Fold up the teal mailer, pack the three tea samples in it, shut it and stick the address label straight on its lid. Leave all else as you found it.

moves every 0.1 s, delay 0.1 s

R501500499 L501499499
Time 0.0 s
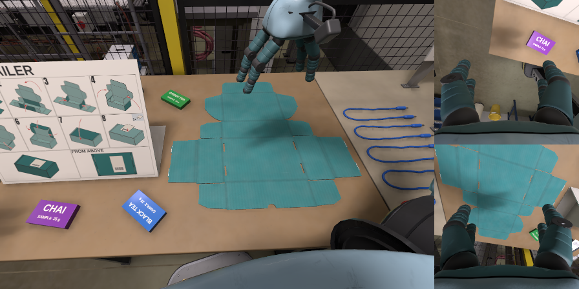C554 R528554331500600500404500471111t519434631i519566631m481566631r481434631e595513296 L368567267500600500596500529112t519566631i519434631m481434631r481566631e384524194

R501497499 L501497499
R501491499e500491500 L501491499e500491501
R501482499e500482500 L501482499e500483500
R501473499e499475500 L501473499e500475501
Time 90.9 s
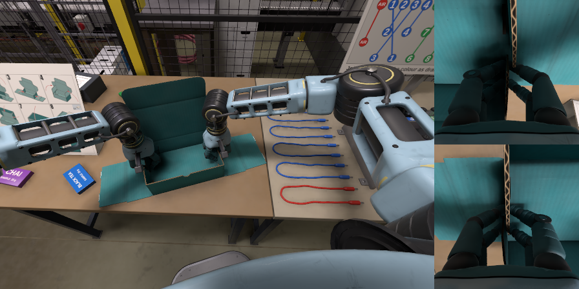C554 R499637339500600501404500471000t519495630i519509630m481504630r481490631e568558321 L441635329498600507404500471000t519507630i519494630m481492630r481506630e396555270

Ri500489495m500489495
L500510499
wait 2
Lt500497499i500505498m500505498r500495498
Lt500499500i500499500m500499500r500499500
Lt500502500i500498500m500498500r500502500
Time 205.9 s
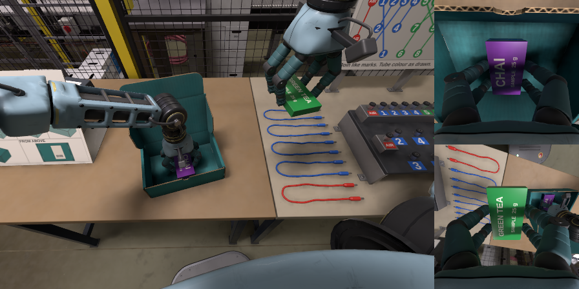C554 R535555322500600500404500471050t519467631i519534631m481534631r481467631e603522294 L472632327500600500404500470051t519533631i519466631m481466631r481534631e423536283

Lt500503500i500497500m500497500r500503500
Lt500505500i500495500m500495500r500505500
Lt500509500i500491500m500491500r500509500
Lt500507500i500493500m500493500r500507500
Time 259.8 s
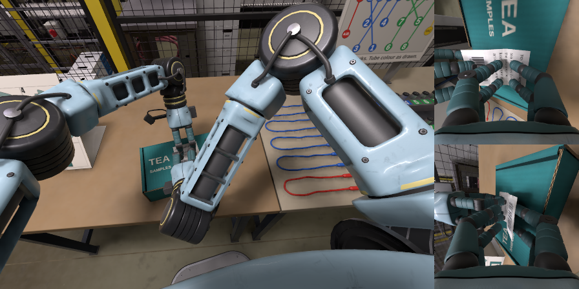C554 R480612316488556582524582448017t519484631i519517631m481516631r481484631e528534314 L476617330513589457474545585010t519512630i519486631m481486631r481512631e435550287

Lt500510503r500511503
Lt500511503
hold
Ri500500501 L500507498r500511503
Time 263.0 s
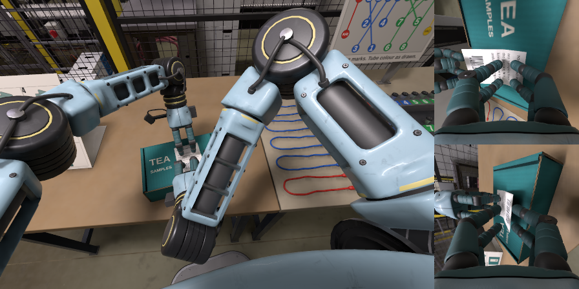C554 R482610309488556582524582448016t519484631i519516631m481516631r481484631e525536314 L476616331513589457474545586011t518513631i519486631m481486631r481514631e436551288

hold
R500500502
Lt500519504r500519504
hold
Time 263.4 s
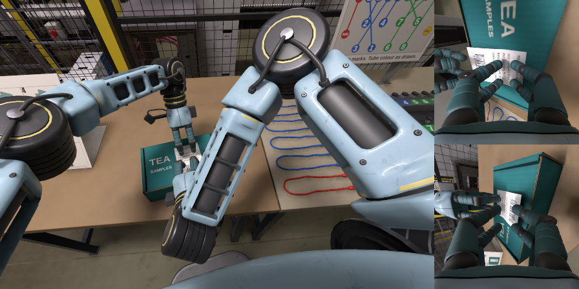C554 R482610309488556582524582448016t519484631i519516631m481516631r481484631e525536314 L476616331513589457474545586011t518513631i519486631m481486631r481514631e436551288

hold
R516498492494502502500 Lr500520505
R530496485489505504500 L499511498501500500500
R533494489486505503500e536491512 L499510492510500503500t500520504
R526494500487503500500 L499509485520500506500
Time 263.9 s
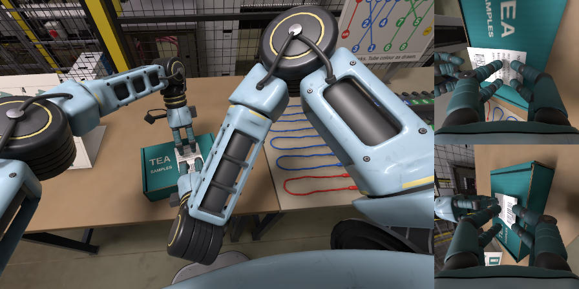C554 R487610306489560579521579443016t519484631i519516631m481516631r481484631e530535316 L476616331513590457474545586011t518513631i519486631m481486631r481514631e436550288

R519494508489501497500 L499507478527500508500e457456487
R520491514487501495500 L502508471526501508500
R524488519483501494500 L504510465522501507500t501513503r500515503
R530486525480500494500 L506511462519500505500t501496499i500504499m500505499r500494499
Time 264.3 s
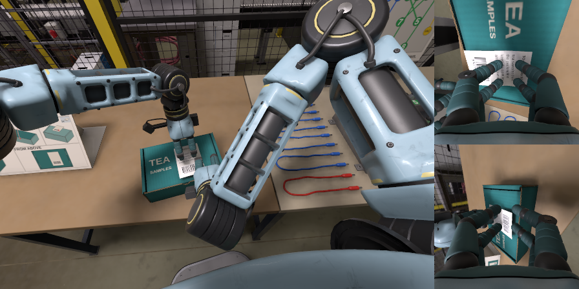C554 R496608307492571569521569431016t519484631i519516631m481516631r481484631e544531318 L477616326504599485471516595022t518524633i519486631m481486631r481523634e423537284

R534486529479500494500 L507511462516500505500t501477493i500515493m500515493r500470490
R537486533479500494500 L513509472510500503500t500465486i500529484m500529484r500449478
R539487536480500494500 L518506486t500467482i500534475m500534475r500445467
R540488541480500495500e561506475 L514504504497500500500t500504503i500488506m500487506r500504502
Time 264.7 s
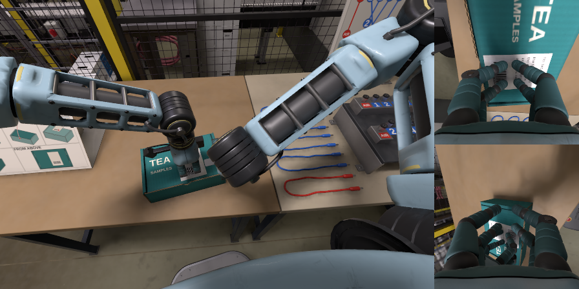C554 R507604316498587550525548416016t519484631i519516631m481516631r481484631e574527315 L480618315498600508472491595000t519510628i519498626m481499626r481511629e422525280

R541489545481500495500 L504501518493500498500i500487506m500487506
R537490542483500495500 L495500527491500497500
R531492535486500495500 L489501533491500497500t500505502m500493502
R520494523491500496500 L488502535493500498500i500496501m500495501r500504501
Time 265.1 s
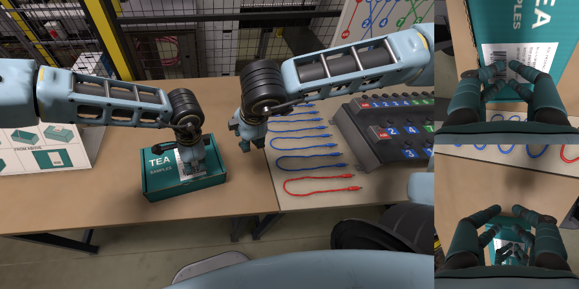C554 R521600331503596528528526407016t519484631i519516631m481516631r481484631e593530307 L482619320499600503471497596006t519511630i519489630m481489630r481511630e424530282

R510497511 L488502533495500498500t500505501
L491502524t499506502i500499500m500499500r500506502
L494502513499500499500t499507503m500501500
Lt500507503r500507503
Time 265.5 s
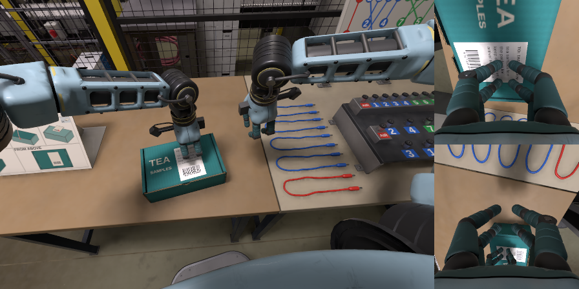C554 R526599337506598520528517406016t519484631i519516631m481516631r481484631e595532305 L479618330502600495471505596009t519511630i519486631m481485631r481511630e426536284

Lt500508503r500507503
Lt500508503r500507503
Lt500509503r500508503
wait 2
R498500499 Lt500509502r500508502
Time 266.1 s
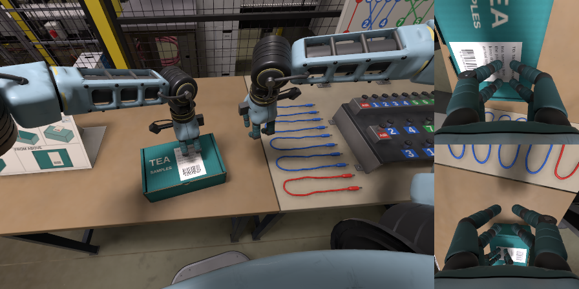C554 R526599337507598520528517406016t519484631i519516631m481516631r481484631e595532306 L479618332502600495471505596011t518513631i519486631m481486631r481513631e426537285

hold
Lr500509502
R499500500
Lt500508503
hold
Rt500490500i500510500m500510500r500490499 L498499500t500518502i500491500m500491500r500518502
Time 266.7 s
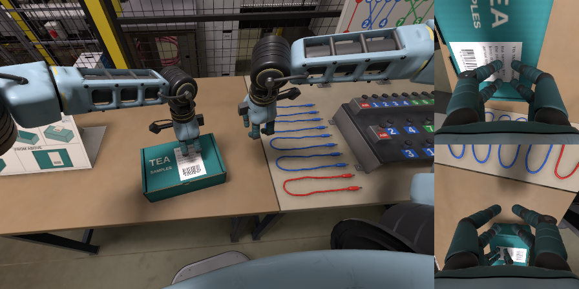C554 R526599337507598520528517406016t519484631i519516631m481516631r481484631e595531306 L479618332502600495471505596012t518514631i519486631m481486631r481515631e426536285

Rt500488500i500512500m500512500r500488499 L498489500t500520501r500519501
Rr500490500 L493480497500500500500t500518500i500492500m500491500r500517500
Rm500506500 L482477490501500500500t500504499r500503499
L468478482t500495499i500496500m500496500r500496499
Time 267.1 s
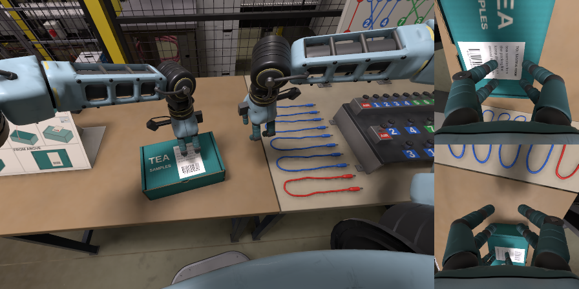C554 R526599336507598520528517406037t519473631i519527631m481527631r481473631e595531305 L478614331502600495471505596040t518534632i519478631m481478631r481532632e425535283

L456481476502500500500t500492499r500493499
L449482474502500501500t500497499i500502499m500503499r500494499
L447482473t500498500i500498500m500498500r500498500
L446482473501500501500t500501500i500497500m500497500r500501500e457484464
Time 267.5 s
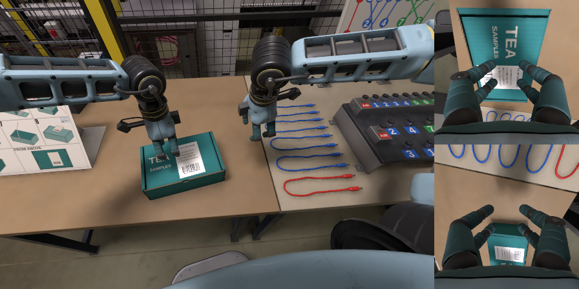C554 R526599336507598520528517406040t519472631i519528631m481528631r481473631e595531305 L463607324501600499471502596035t518527631i519476631m481476631r481526631e412528276

L447482472501500501500r500502500
L447484470502500501500m500497500
L447487468504500502500
L446491467506500503500i500499500
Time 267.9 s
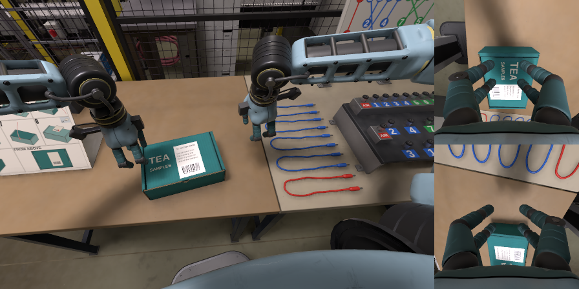C554 R526599336506598520528517406040t519472631i519528631m481528631r481473631e595531305 L445601314500600501471499596039t518528631i519473631m481473631r481528631e397523262

L447493467507500503500e459513442
L450494468507500503500e463521442
L457496471506500503500e470527447
L467497478505500502500e479527458
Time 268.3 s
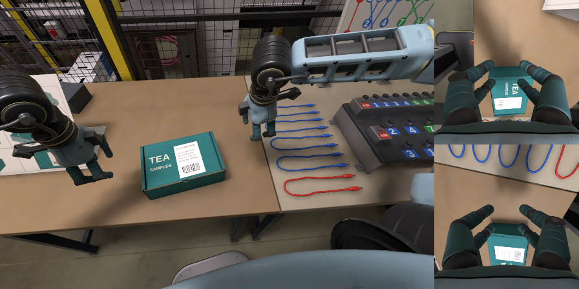C554 R526599336507598520528517406040t519472631i519528631m481528631r481473631e595532306 L427599303498599511471489595040t518528631i519472631m481472631r481528631e382526242

L481499487
hold
hold
hold
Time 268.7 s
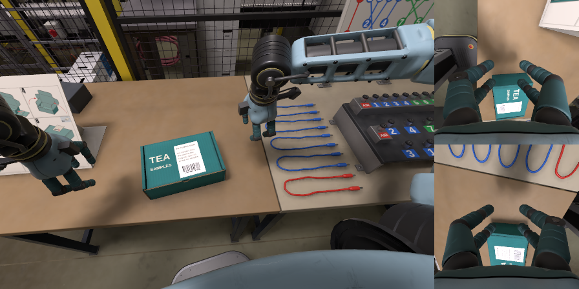C554 R526599337507598520528517406040t519472631i519528631m481528631r481473631e596531306 L420598299497599514471486595040t518528631i519472631m481472631r481528631e377533231

hold
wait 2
R501499498
R502499498
hold
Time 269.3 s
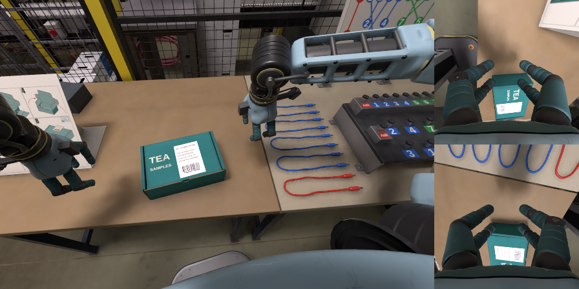C554 R526599336507598520528517406040t519472631i519528631m481528631r481473631e595531306 L420598299497599514471486595040t518528631i519472631m481472631r481528631e377533231

hold
hold
hold
hold
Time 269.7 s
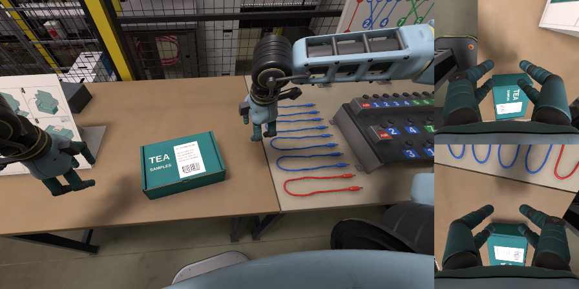C554 R527598336507598520528517406040t519472631i519528631m481528631r481473631e596531305 L420598299497599514471486595040t518528631i519472631m481472631r481528631e377533231

hold
hold
hold
hold
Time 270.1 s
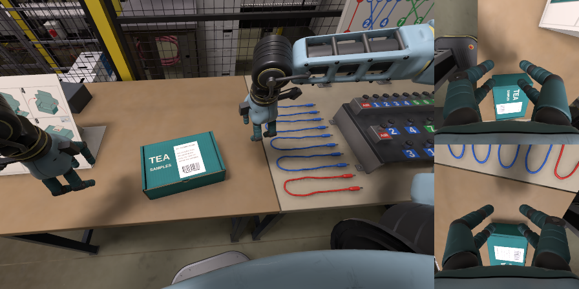C554 R527598336507598520528517406040t519472631i519528631m481528631r481473631e596531305 L420598299497599514471486595040t518528631i519472631m481472631r481528631e377533231

hold
hold
hold
hold
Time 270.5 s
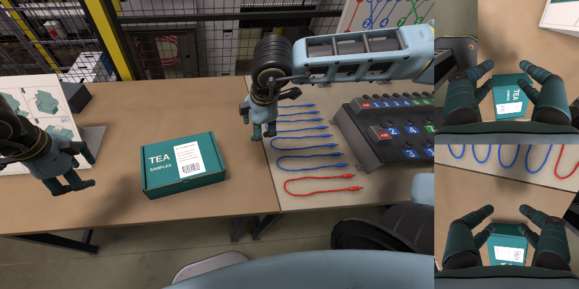C554 R527598336507598520528517406040t519472631i519528631m481528631r481473631e596531305 L420598299497599514471486595040t518528631i519472631m481472631r481528631e377533231

done
